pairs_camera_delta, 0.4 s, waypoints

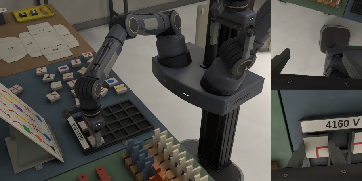R -146 174 1180, 4 82 57, -47 -49 74, 47. L 277 -128 961, 4 82 58, -60 -44 66, 110. Base. Camera 850, -4 -82 -57

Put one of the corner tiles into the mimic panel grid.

R: position x=+0 y=+0 z=+0 rotation rx=-0.1 ry=+0.2 rz=-0.3 grip=+15 | L: position x=+0 y=+0 z=+0 rotation rx=-0.1 ry=+0.0 rz=+0.0 | base forward=+0 left=+0 turn_left=+0.0
